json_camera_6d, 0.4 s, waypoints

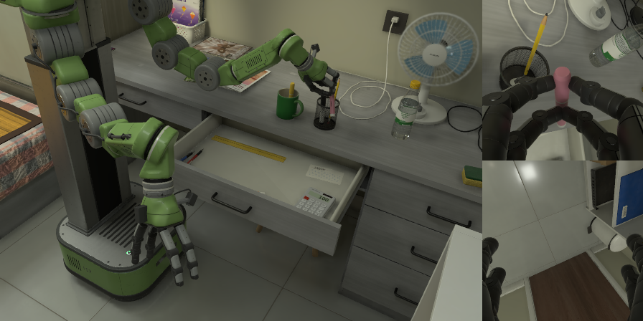R -157 212 894, 3 98 19, 72 11 -69, 126, tips 18 -74 147, 18 74 147, -18 74 147, -18 -74 147. L 298 -242 1486, 63 41 66, 72 0 -69, 10, tips 18 12 145, 18 -14 145, -18 -5 145, -18 5 145. Camera 997, 4 -80 -60
{"right": {"position": [-0.157, 0.212, 0.894], "rotation": [0.695, -0.154, 0.703, 0.719, 0.113, -0.686], "gripper": 0.126, "thumb": [0.018, -0.074, 0.147], "index": [0.018, 0.074, 0.147], "middle": [-0.018, 0.074, 0.147], "ring": [-0.018, -0.074, 0.147]}, "left": {"position": [0.298, -0.242, 1.486], "rotation": [0.285, -0.912, 0.295, 0.719, 0.000, -0.695], "gripper": 0.010, "thumb": [0.018, 0.012, 0.145], "index": [0.018, -0.014, 0.145], "middle": [-0.018, -0.005, 0.145], "ring": [-0.018, 0.005, 0.145]}}

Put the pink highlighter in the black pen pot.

{"right": {"position": [-0.157, 0.212, 0.894], "rotation": [0.695, -0.154, 0.703, 0.719, 0.113, -0.686], "gripper": 0.126, "thumb": [0.018, -0.074, 0.147], "index": [0.018, 0.074, 0.147], "middle": [-0.018, 0.074, 0.147], "ring": [-0.018, -0.074, 0.147]}, "left": {"position": [0.339, -0.284, 1.505], "rotation": [0.612, -0.786, -0.087, 0.435, 0.427, -0.793], "gripper": 0.000, "thumb": [0.018, -0.014, 0.130], "index": [0.018, 0.023, 0.122], "middle": [-0.018, 0.030, 0.120], "ring": [-0.018, -0.030, 0.120]}}
